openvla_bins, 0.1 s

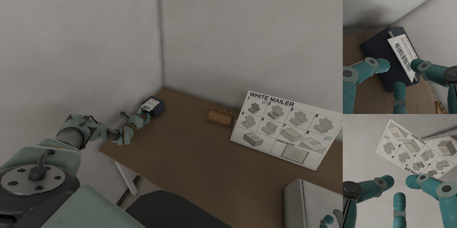R 471 299 423, 48 -45 75, -87 -31 37, 20, tips 0 -18 146, 16 9 146, -16 9 147. L -173 -11 958, 31 -55 78, 8 -80 -60, 34, tips 0 25 147, 21 -12 147, -21 -13 147. Base. Head 30 44. Camera 733, 0 -72 -70

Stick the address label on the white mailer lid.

128 128 128 128 128 128 36 128 128 128 128 128 128 128 128 128 128 128 128 128 128 128 60 128 128 128 128 128 128 128 128 128 128 128 128 128 128
